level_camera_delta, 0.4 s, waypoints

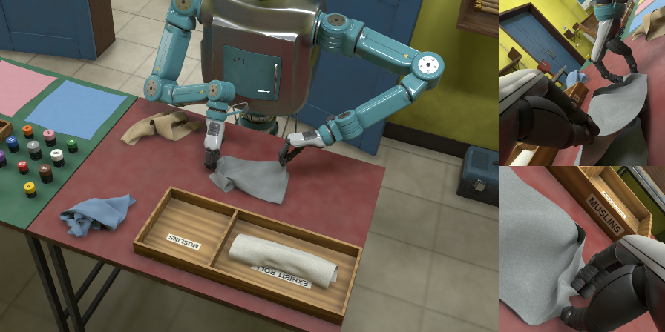R -35 1250 1273, 0 100 0, -25 0 -97, 21, tips 15 29 124, 21 65 125, 4 66 125. L 178 1186 1224, -41 91 -8, 89 42 19, 0, tips 12 -46 124, 22 -47 125, 4 -50 127. Base. Camera 2025, 4 70 71, 100 -6 0

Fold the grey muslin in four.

R500501500500500500483t501512497i499493499m500495499 L500500500500500500501t504485494i498510496m501507497
